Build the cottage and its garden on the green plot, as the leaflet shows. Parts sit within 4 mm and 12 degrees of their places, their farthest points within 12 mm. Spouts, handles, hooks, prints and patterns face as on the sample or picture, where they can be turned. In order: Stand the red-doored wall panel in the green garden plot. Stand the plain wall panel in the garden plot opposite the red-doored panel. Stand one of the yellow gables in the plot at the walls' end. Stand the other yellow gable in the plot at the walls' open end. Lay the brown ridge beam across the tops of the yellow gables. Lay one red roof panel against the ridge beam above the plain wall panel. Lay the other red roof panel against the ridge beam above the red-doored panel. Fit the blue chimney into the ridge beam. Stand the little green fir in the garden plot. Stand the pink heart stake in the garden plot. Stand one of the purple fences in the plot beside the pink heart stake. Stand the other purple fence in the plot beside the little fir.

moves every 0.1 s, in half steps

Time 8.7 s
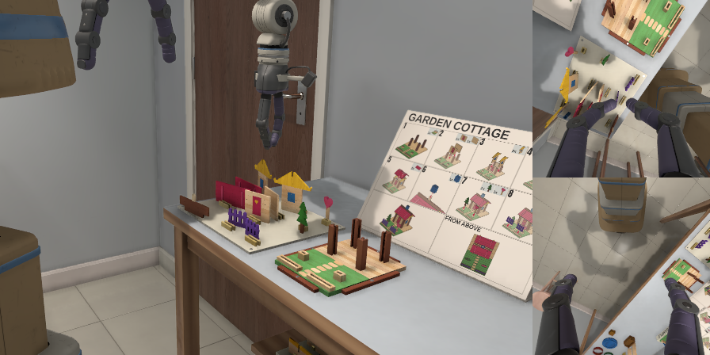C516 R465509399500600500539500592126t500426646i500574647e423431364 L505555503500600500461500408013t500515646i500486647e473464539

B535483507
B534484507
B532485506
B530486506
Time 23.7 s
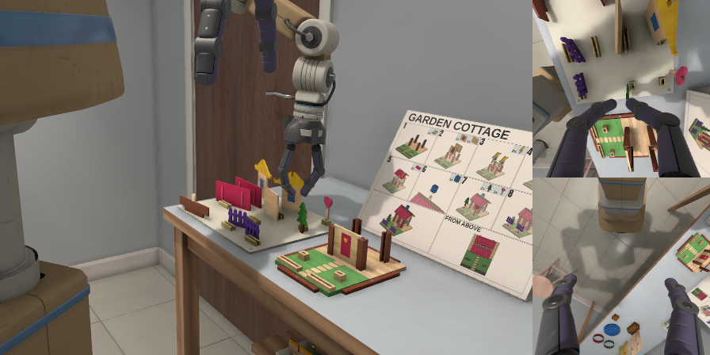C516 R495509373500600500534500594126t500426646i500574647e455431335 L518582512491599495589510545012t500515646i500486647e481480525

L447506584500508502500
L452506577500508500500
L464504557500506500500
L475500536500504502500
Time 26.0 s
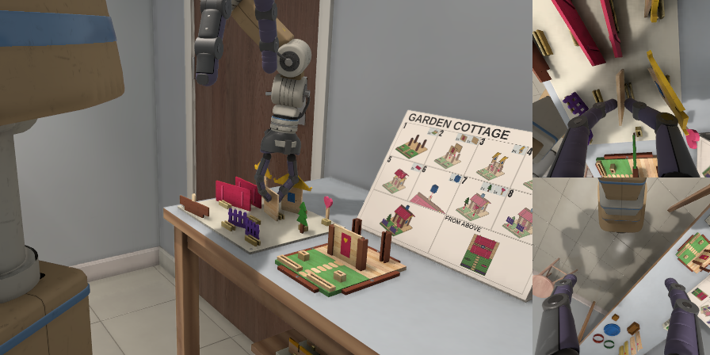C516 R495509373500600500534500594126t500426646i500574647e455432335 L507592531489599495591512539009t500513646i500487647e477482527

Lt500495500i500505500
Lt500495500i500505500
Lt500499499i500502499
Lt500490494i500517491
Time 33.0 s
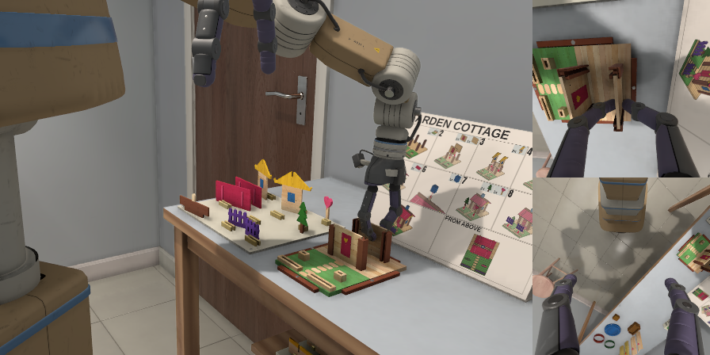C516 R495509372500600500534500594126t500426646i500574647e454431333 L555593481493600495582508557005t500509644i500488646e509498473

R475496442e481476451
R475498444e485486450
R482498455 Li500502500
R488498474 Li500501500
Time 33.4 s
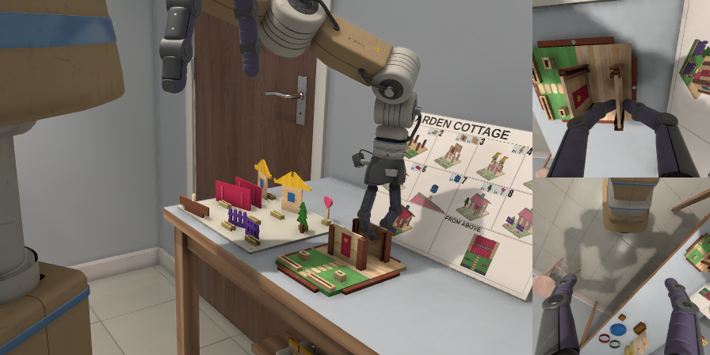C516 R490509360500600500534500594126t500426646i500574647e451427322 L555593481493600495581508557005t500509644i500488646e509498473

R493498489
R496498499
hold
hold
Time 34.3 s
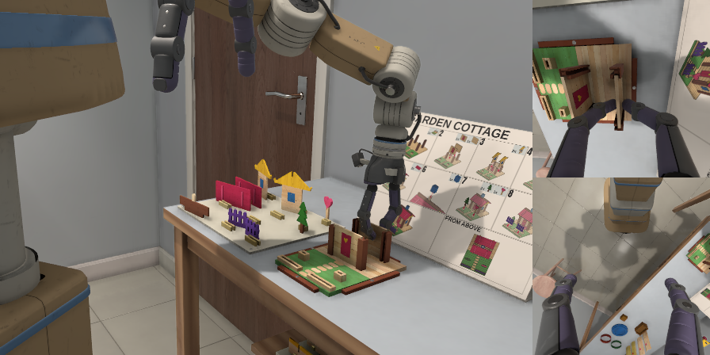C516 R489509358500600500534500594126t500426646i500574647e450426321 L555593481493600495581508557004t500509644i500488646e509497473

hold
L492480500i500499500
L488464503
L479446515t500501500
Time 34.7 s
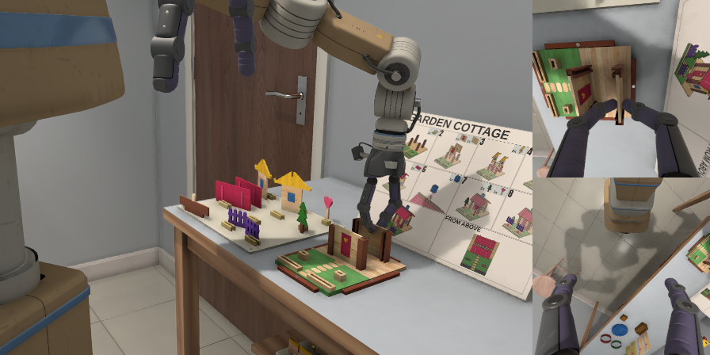C516 R490509358500600500534500594126t500426646i500574647e450426321 L554589482494600495581508558005t500509644i500487646e510495476

L470434531t500501501e487444607
L461436554498494500500t500503501i500499500
L446454570498488502500t500504502
L443472574498488502500t500504502i500498501
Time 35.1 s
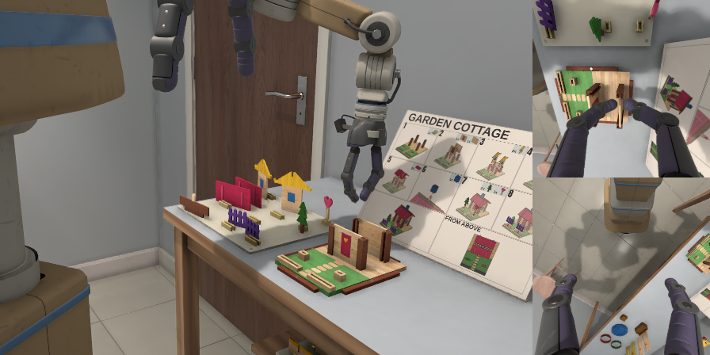C516 R489509359500600500534500594126t500426646i500574647e450426321 L546578495494600495578508562009t500513645i500487646e504484500

L442484581498488502500
L443490583498488502500t500502501
L443492583498488502500t500501500
L445494582498488502500
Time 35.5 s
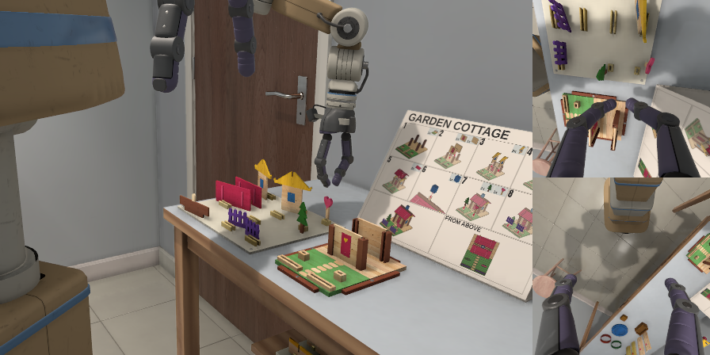C516 R489509358500600500534500594126t500426646i500574647e450426320 L535576513493600493572510569013t500515646i500485647e493482515

L445494582498488502500
L447492582498490500500
L445492582498490500500
L447492576500490502500
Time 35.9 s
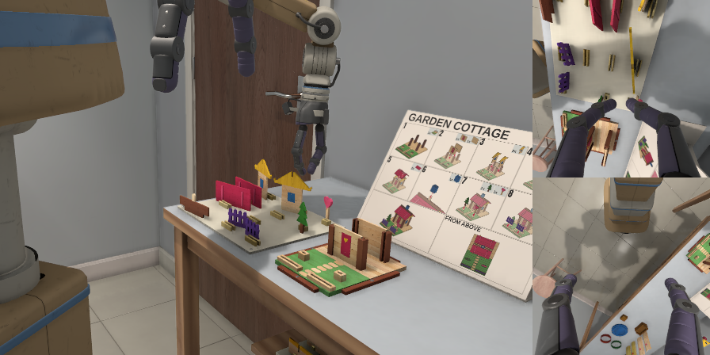C516 R489509358500600500534500594126t500426646i500574647e450426320 L523575532493599491566511574013t500515646i500485647e483479523

L455494566500490502500
L468494548
L477496532500496500500
L487496513
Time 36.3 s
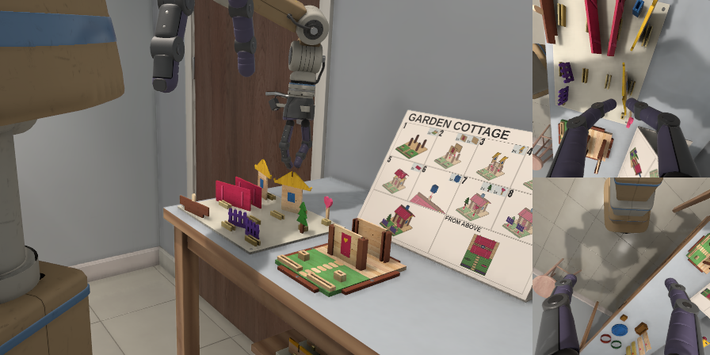C516 R489509358500600500534500594126t500426646i500574647e450426320 L518575541493599491563512577013t500515646i500485647e480479526

L492496502
hold
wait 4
L499498496
hold
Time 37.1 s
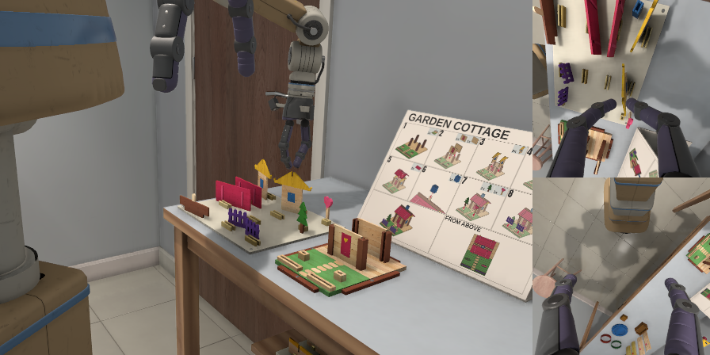C516 R489509358500600500534500594126t500426646i500574647e450426320 L518575541493599491563512577013t500515646i500485647e480479526

hold
hold
L500504498
L501514496
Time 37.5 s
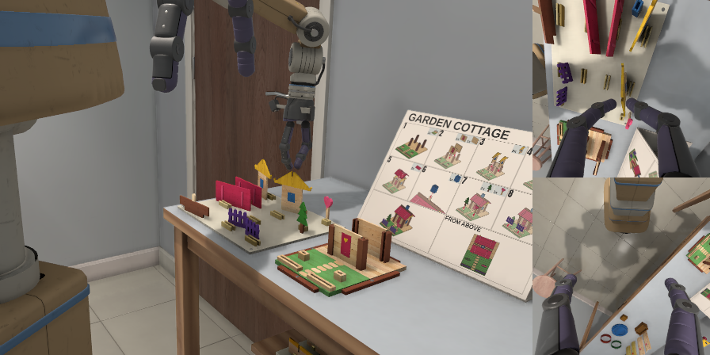C516 R489509358500600500534500594126t500426646i500574647e450426320 L518576541493599491562512577013t500515646i500485647e481479525

L499522494
L497524497
L498526498
L496528499
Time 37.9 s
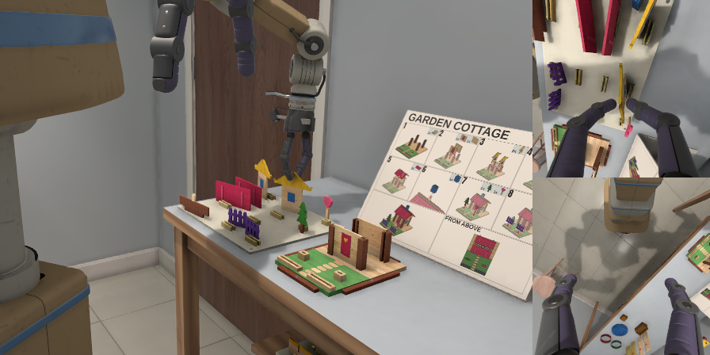C516 R489509358500600500534500594126t500426646i500574647e450426320 L519583541492599491562512577013t500515646i500485647e483483523

L495524497
L497516497
L496506499
L495500497
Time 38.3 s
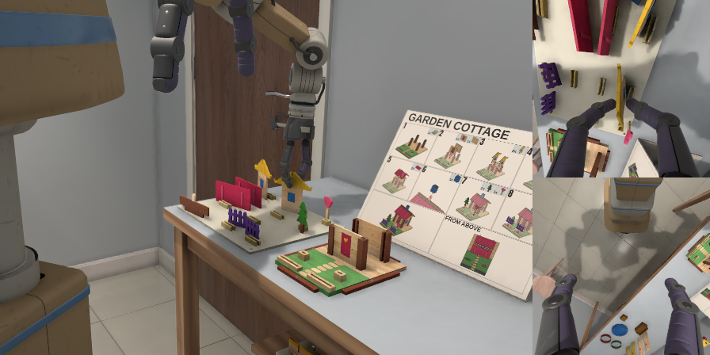C516 R489509358500600500534500594126t500426646i500574647e450426320 L518587541492599491563512577013t500515646i500485647e485486521

hold
hold
Lt500495500i500506500
hold
Lt500495500
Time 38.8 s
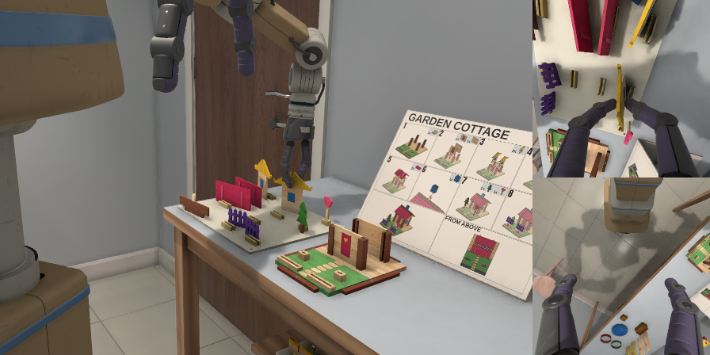C516 R489509358500600500534500594126t500426646i500574647e450426320 L518587541493599491562512577006t500512646i500489647e484486522

Lt500495500i500506500
Lt500495500i500506500
Lt500499500i500503499
Lt500490494i500517490
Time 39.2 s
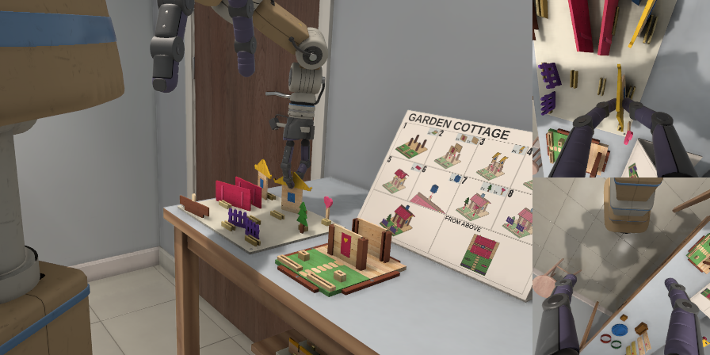C516 R489509358500600500534500594126t500426646i500574647e450426320 L518587541493599491562512577001t500509647i500491648e484486522

Lt500480488i500531480
Lt500473483i500538472
L497494497
L502484489
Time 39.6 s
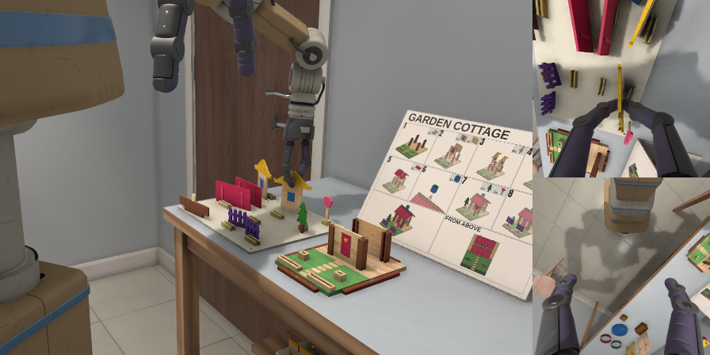C516 R489509358500600500534500594126t500426646i500574647e450426320 L519587541493599491562512577000t500507645i500493646e484486521

L505476478
L509474467500494500500
L513474460500486500500
L515478458500476500500
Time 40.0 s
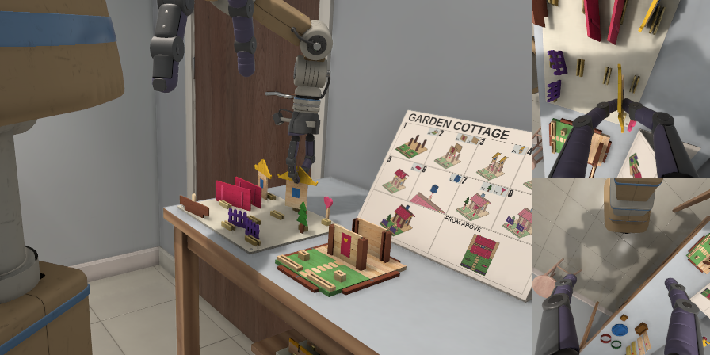C516 R489509358500600500534500594126t500426646i500574647e450426320 L521582535493599491559512580000t500507645i500493646e483483523

L516480453502470500500
L519480447502466500500
L522480442500466500500
L525478437500466500500
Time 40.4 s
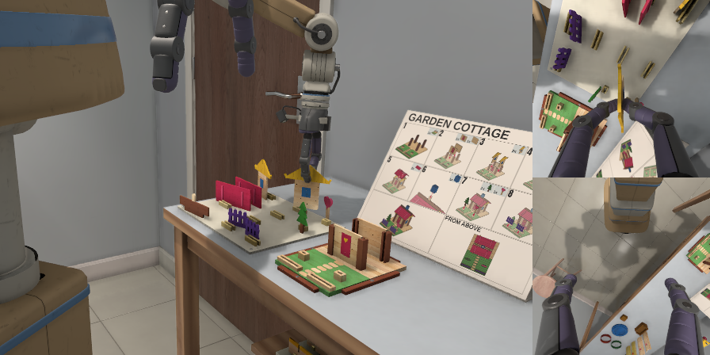C516 R489509358500600500534500594126t500426646i500574647e450426320 L526579526495599491540511591000t500507645i500493646e483481524

L526478435502464500500
L528478432502464500500
L527478430500464500500
L527478430500464500500
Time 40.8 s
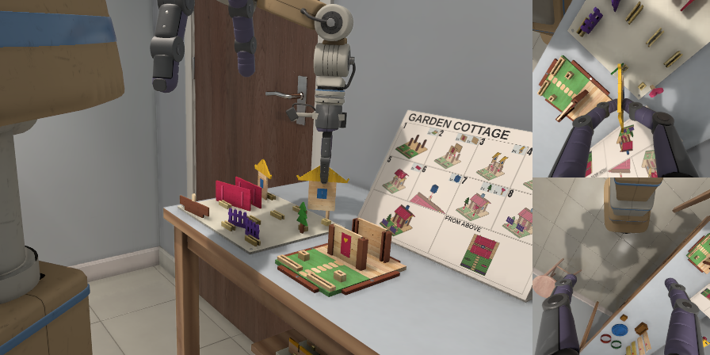C516 R489509358500600500534500594126t500426646i500574647e450426320 L533574510498600491511509599000t500507645i500493646e486481521

L528478432502466500500
L528478432502466500500e536502469
L527476428500464500500e538500467
L528476432500464500500
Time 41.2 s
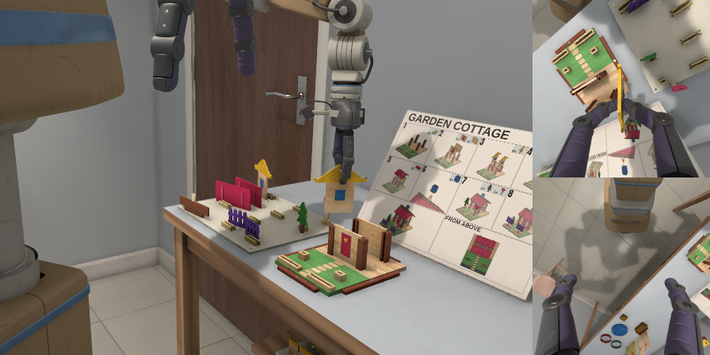C516 R490509358500600500534500594126t500426646i500574647e450426320 L540570495501600492485508598000t500507645i500493646e492481516

L526480435502466500500
L525482437502466500500e538498459
L522484442502466500500e536490459
L519486448502466500500e532492460
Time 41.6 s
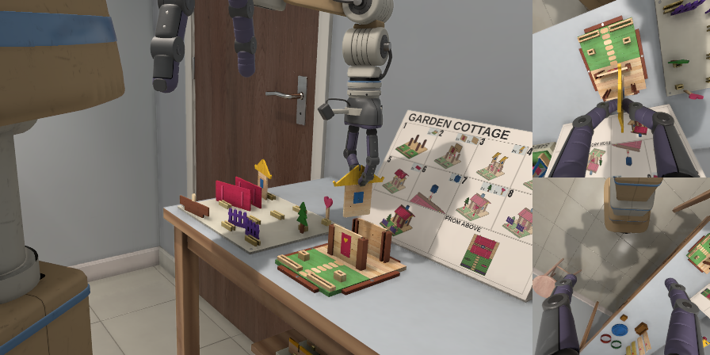C516 R489509358500600500534500594126t500426646i500574647e450426320 L546567483502600493463507593000t500507645i500493646e499481508

L516490455500468500500e528492463
L515496458500474500500e528496461
L513502460500486500500e522500462
L509510469500494500500
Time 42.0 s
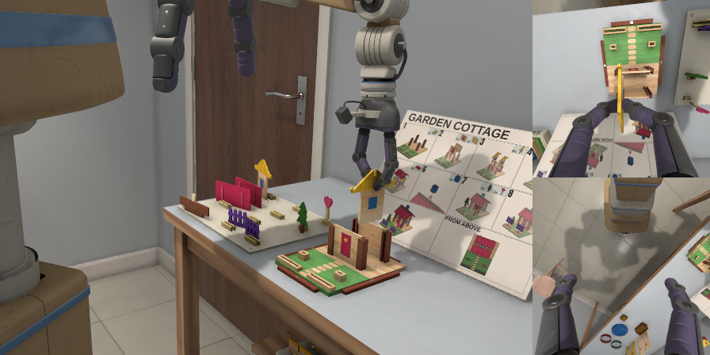C516 R489509358500600500534500594126t500426646i500574647e450426321 L550567472503600495444506583000t500507645i500493646e504480501

L506516480
L500512492
hold
hold
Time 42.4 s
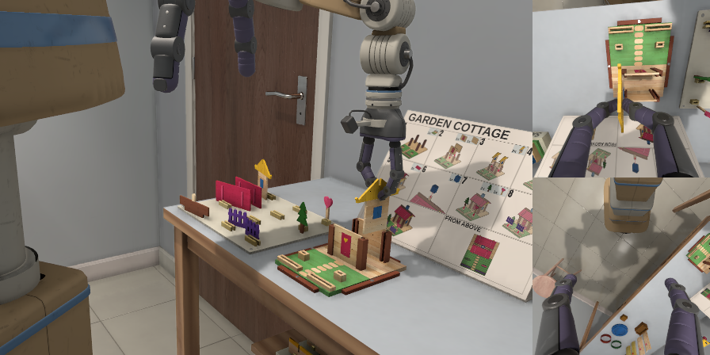C516 R490509358500600500534500594126t500426646i500574647e450426321 L552570470503600495443506582000t500507645i500493646e506481498

hold
hold
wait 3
L496494501
hold
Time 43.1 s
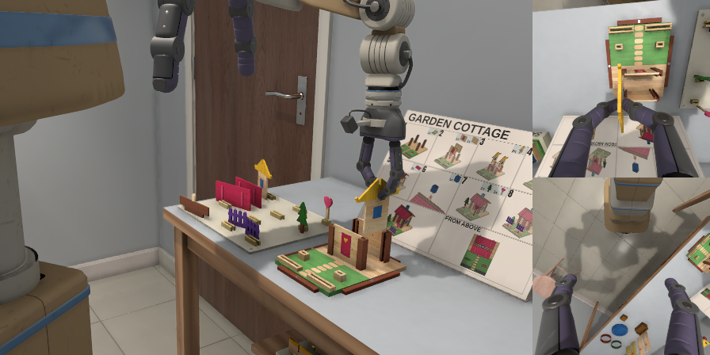C516 R489509358500600500534500594126t500426646i500574647e450426320 L552569470503600495443506582000t500507645i500493646e506481498

L498496498
hold
hold
L498500500502500498500
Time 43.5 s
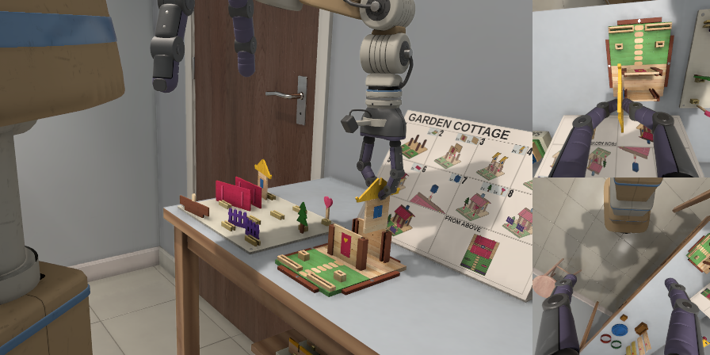C516 R489509358500600500534500594126t500426646i500574647e450426320 L552569470503600495443506582000t500507645i500493646e506481498

L498504500
L498506500
L498506498
L496506499
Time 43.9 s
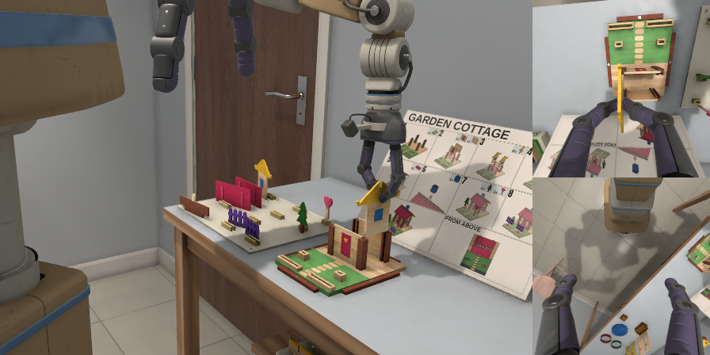C516 R489509358500600500534500594126t500426646i500574647e450426321 L552571470504600495443506582000t500507645i500493646e506482498

L496506499
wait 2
L496498499
hold
L496500499
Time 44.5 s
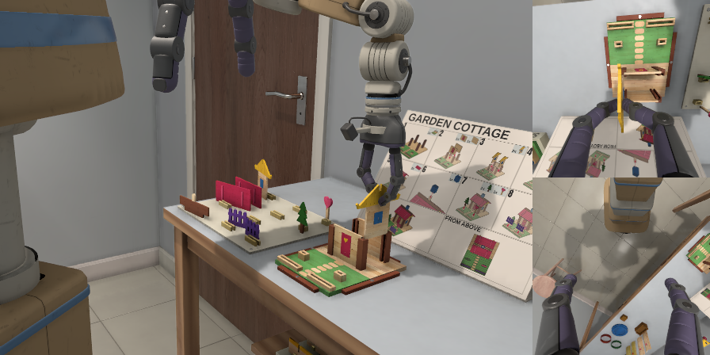C516 R489509358500600500534500594126t500426646i500574647e450426321 L552572471504600495443506582000t500507645i500493646e506482497

L496510499
L496522499
L496532499
L496542501
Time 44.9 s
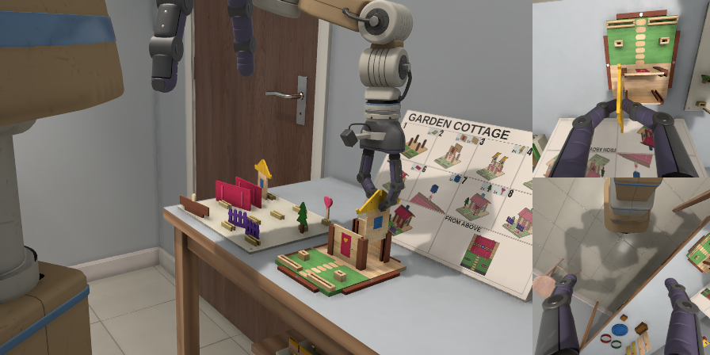C516 R489509358500600500534500594126t500426646i500574647e450426321 L553576470504600495443507582000t500507645i500493646e506484496

L494548501
L494546499
L494538499
L494532499
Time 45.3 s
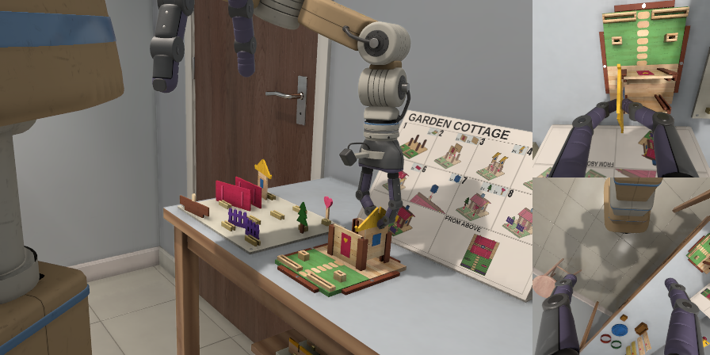C516 R489509358500600500534500594126t500426646i500574647e450426321 L553584470504600495443507582000t500507645i500493646e506489494

L496526499
L494522499
hold
L496508499
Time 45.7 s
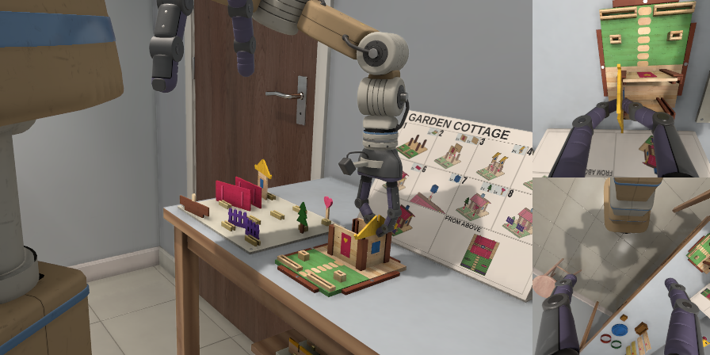C516 R489509358500600500534500594126t500426646i500574647e450426321 L552587471504600495443507582000t500507644i500493646e506490492

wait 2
L496504499t500481490i500530482
L496500499t500493497i500511495
L496500499t500501500i500499500
Lt500503500i500497500
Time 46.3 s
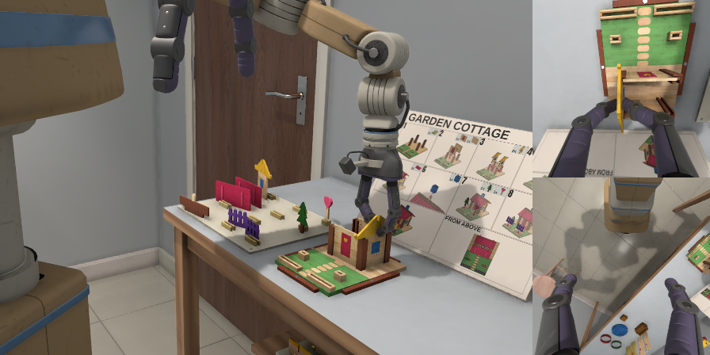C516 R489509358500600500534500594126t500426646i500574647e450426321 L553587470504600495443506582000t500507645i500493646e506490492

Lt500504500i500496500
hold
hold
L496478499t500502500i500497500
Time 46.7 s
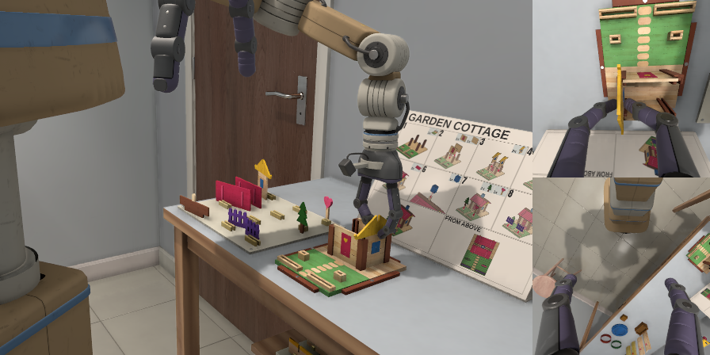C516 R490509358500600500534500594126t500426646i500574647e450426321 L552588470504600495443506582006t500512645i500489646e506490492

L496460499t500503500
L493444504t500503501
L490434509500502500500i500498501
L483446524500512502500
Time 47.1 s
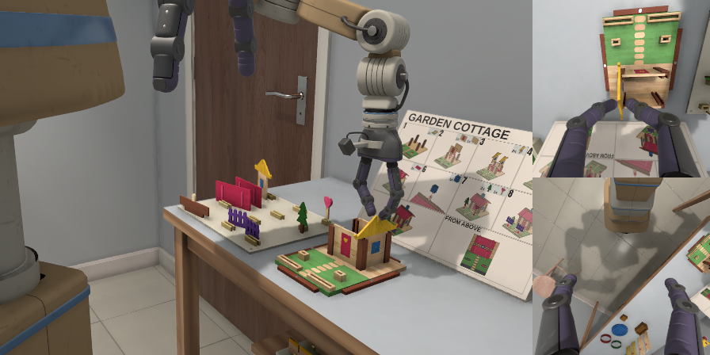C516 R489509358500600500534500594126t500426646i500574647e450426321 L552579471504600495443507582011t500514645i500486646e505485498

L476466540500524502500
L469484552498530500500
L463494562498534500500
L462500566498536502500
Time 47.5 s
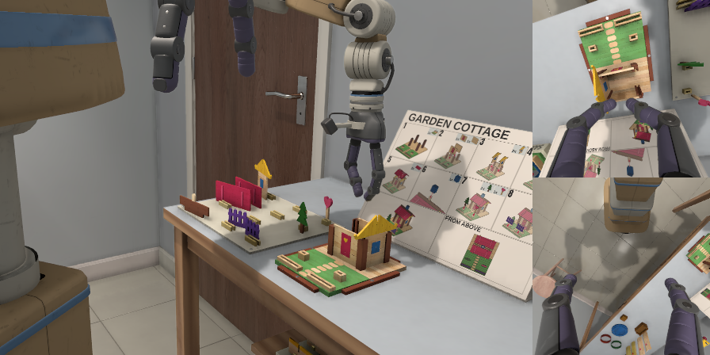C516 R489509358500600500534500594126t500426646i500574647e450426321 L546573483503600494462507592013t500515646i500485647e499481508

L462500566500538502500
L463498564500536500500
L462498566498536500500
L462498566498536500500
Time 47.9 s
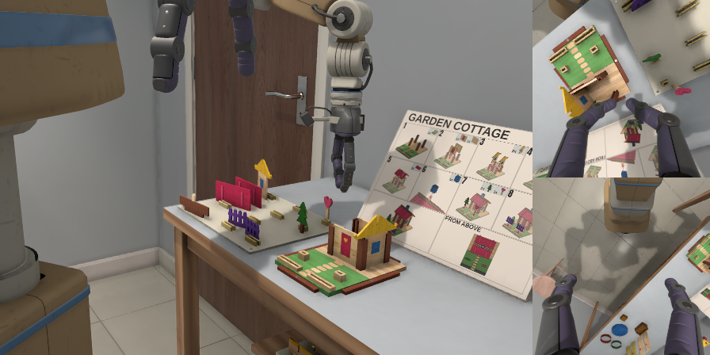C516 R489509358500600500534500594126t500426646i500574647e450426320 L539573496500600493486507599013t500515646i500485647e492480517

L464498566500534500500
L462498566500536500500
L462498566498536500500
L464498566498536500500
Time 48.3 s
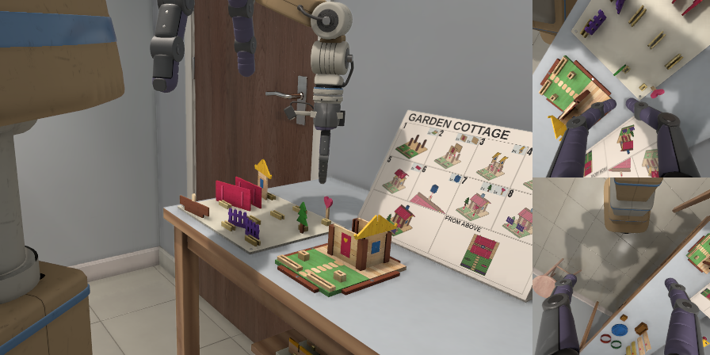C516 R489509358500600500534500594126t500426646i500574647e450426320 L530574512498600491516509598013t500515646i500485647e484478523

L463500564500536502500
L463500564500536502500
L464498566500536500500
L462498568500536500500
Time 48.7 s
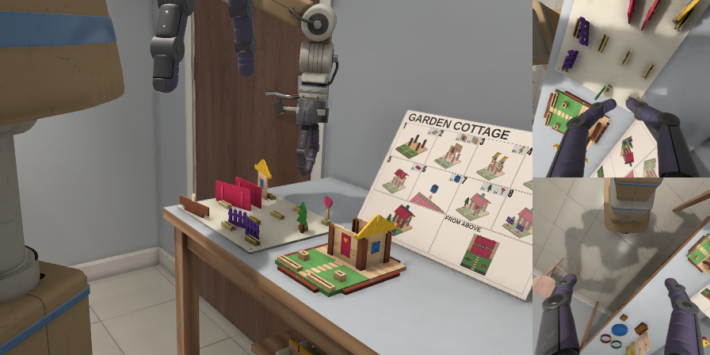C516 R490509358500600500534500594126t500426646i500574647e450426320 L523574527495600492542510590013t500515646i500485647e480477526

L462498566500536500500
L462498566500536500500
L461498564500536500500
L463498564500536500500
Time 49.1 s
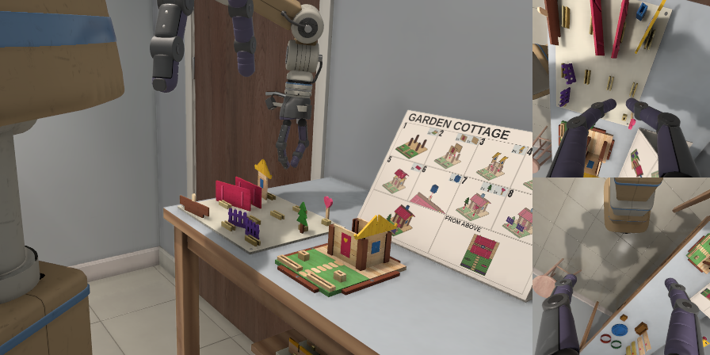C516 R489509358500600500534500594126t500426646i500574647e450426320 L515575542492599493565510576013t500515646i500485647e477477528

L461498564500536500500
L462498566500538500500
L463498564498536500500
L463498564498536500500e523520483
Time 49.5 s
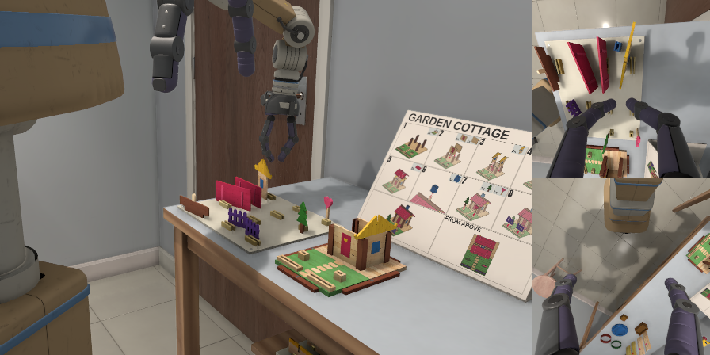C516 R489509358500600500534500594126t500426646i500574647e450426320 L507575556490599494582512555013t500515646i500485647e479479527

L464498559500534500500e519522485
L471496545502528500500
L477496532502520500500
L487496515
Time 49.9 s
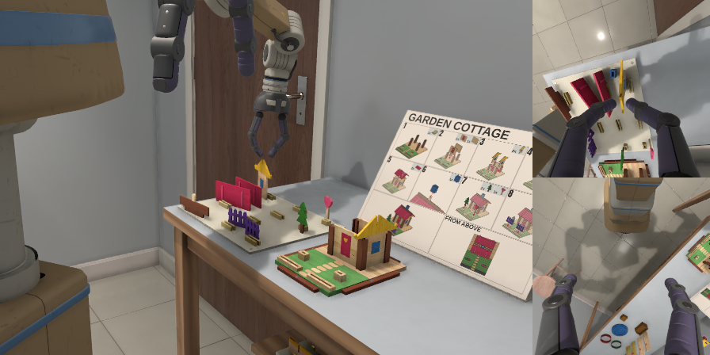C516 R489509358500600500534500594126t500426646i500574647e450426320 L502575568489599495592512537013t500515646i500485647e480482525

hold
hold
L497496495500500500500
hold
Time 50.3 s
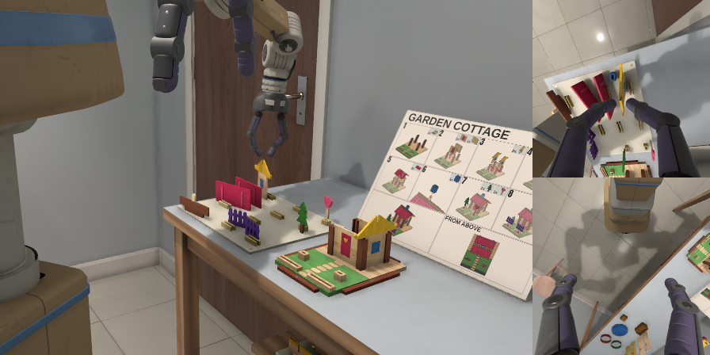C516 R489509358500600500534500594126t500426646i500574647e450426320 L502575568489599496593512536013t500515646i500485647e481483525

L495496497
hold
hold
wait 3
L495496495
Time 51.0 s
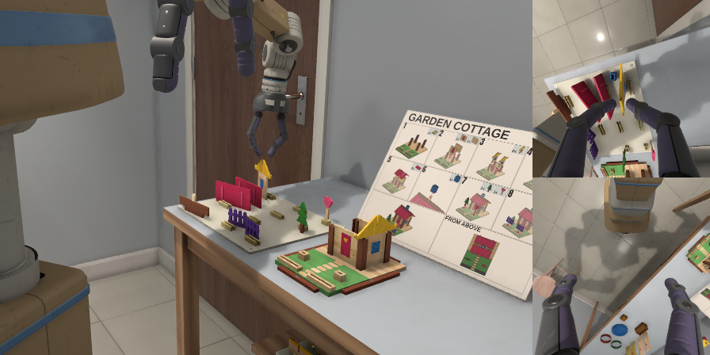C516 R489509358500600500534500594126t500426646i500574647e450426320 L502576568489599496593512536013t500515646i500485647e481483525

hold
hold
L492502494
L490510494
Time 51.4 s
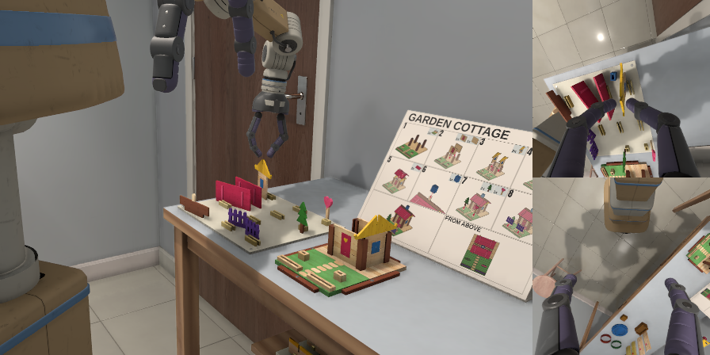C516 R489509358500600500534500594126t500426646i500574647e450426320 L501576568489599496593512536013t500515646i500485647e480483525

L493518495500498500500
L495524495
L495528495
L495526497
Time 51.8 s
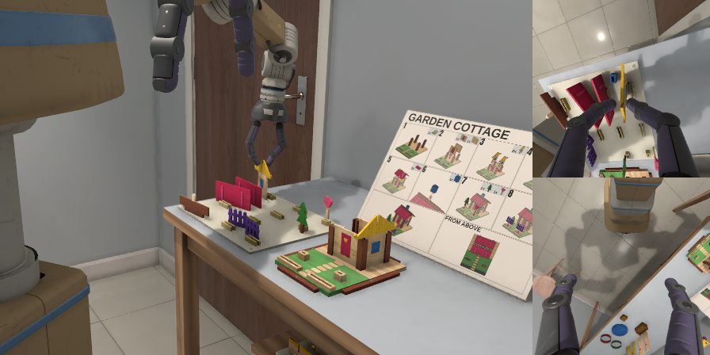C516 R489509358500600500534500594126t500426646i500574647e450426320 L500582568489599495592512537013t500515646i500485647e480487524

L497522497
L498516498
L497506497
L495500497
